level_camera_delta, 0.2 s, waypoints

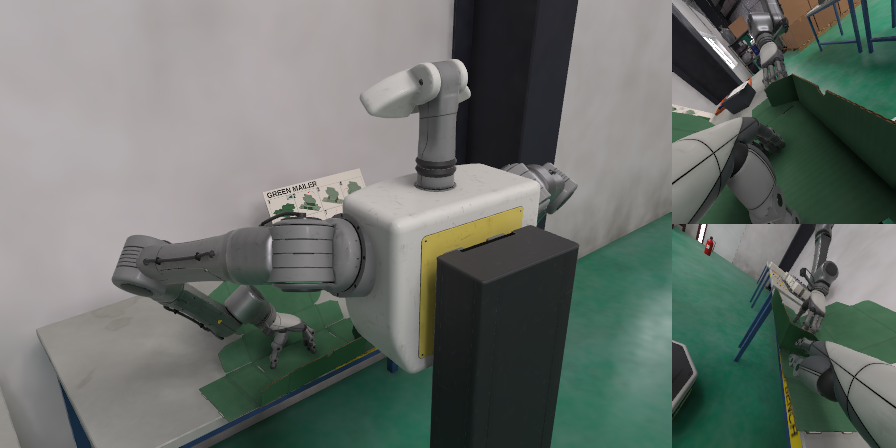R 148 915 1360, -14 99 -3, -96 -14 -25, 39, tips 30 104 101, 28 155 105, 5 165 111, -20 157 104. L -142 909 1272, 1 100 2, -78 3 -62, 100, tips 9 7 133, 25 -108 135, 7 -109 135, -11 -109 131. Base. Camera 1726, -1 39 92, 100 3 0

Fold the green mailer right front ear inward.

R441503520499475499501t500500500i500500500m499501499r501500501 L500509498498501502502t500499500i500500500m501496501r500499500 B501500500
